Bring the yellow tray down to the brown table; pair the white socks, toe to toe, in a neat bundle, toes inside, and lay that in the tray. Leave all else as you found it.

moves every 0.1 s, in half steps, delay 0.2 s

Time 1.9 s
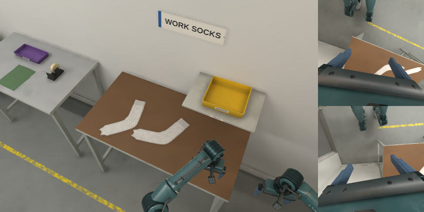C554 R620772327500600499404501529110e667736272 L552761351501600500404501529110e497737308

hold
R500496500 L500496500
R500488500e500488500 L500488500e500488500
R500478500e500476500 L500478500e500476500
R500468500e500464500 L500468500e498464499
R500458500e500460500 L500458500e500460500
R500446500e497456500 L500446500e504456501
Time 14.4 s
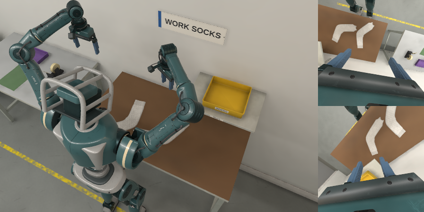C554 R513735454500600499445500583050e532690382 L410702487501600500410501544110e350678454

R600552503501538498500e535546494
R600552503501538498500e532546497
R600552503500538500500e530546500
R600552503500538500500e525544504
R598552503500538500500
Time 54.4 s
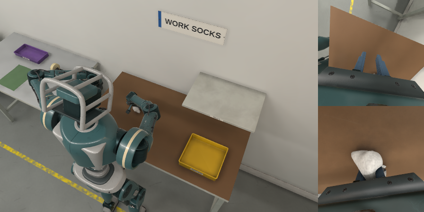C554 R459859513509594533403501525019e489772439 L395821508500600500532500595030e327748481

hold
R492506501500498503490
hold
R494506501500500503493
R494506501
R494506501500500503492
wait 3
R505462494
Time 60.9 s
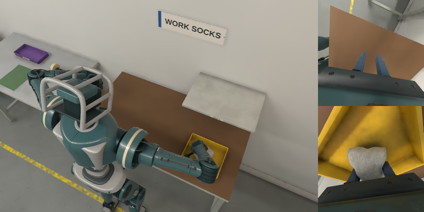C554 R566849413527594520442499581055e551748345 L395821508500600500532500595030e327748481

R475418446
R469422434
R468430433e439490411
R480456457e457498445
R492486484
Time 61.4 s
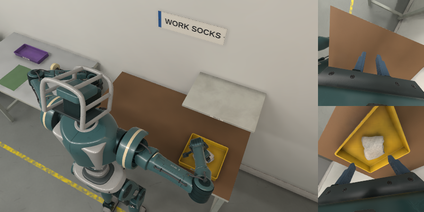C554 R561827403527594521442499581095e540743324 L395821508500600500532500595030e327748481

hold
R501502498
hold
hold
hold
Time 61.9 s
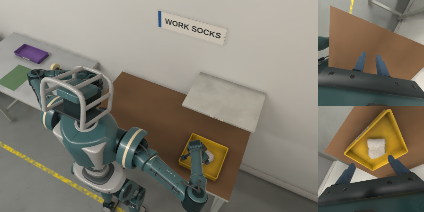C554 R558822398526594521441499581095e535743317 L395822508500600500532500595030e327748481

hold
hold
hold
hold
hold
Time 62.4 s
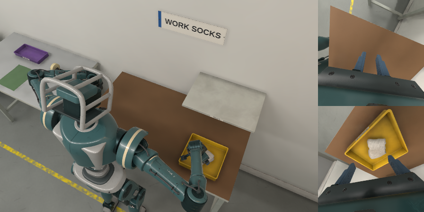C554 R558822398526594521442499581095e535742317 L395821508500600500532500595030e327748481

hold
hold
hold
hold
hold
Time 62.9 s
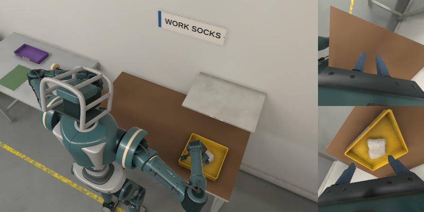C554 R558822398526594520442499581095e535742317 L395821508500600500532500595030e327748481

done
